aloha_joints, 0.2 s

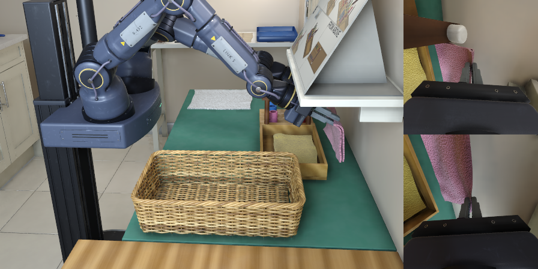R joints -1 50 -13 88 -5 -21 -97, 726 -255 162, 89 1 -46, 46 0 89, 5. L joints -58 90 -65 67 32 3 117, 727 -73 163, 89 1 -46, 46 1 89, 5. Torso joints 565. Base. Camera 536 -1430 611, -13 91 -39, 99 13 -4
[-1.004, 1.568, -1.132, 1.172, 0.558, 0.061, 2.038, 0.05, -0.020, 0.876, -0.224, 1.527, -0.091, -0.370, -1.701, 0.05, 0.565, 0.000, 0.000, 0.000]

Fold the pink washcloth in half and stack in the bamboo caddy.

[-0.996, 1.569, -1.127, 1.161, 0.557, 0.070, 2.035, 0.06, -0.020, 0.882, -0.226, 1.521, -0.091, -0.367, -1.700, 0.06, 0.565, 0.000, 0.000, 0.001]
